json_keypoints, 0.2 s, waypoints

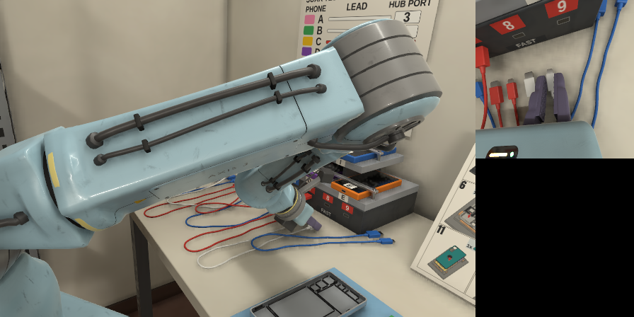R 568 -258 835, 57 -47 -67, -64 -77 0, 11. Base. Camera -95 -330 1213, 88 33 -34, 37 -93 3
{"arm": {"points": [499.5, -201.4, 914.7, 578.4, -246.4, 834.7, 558.4, -270.5, 834.6]}, "base": [0.0, 0.0, 0.000]}

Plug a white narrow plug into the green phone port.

{"arm": {"points": [497.3, -197.3, 936.5, 574.9, -243.9, 856.6, 557.7, -264.7, 856.6]}, "base": [0.1, 0.0, 0.000]}
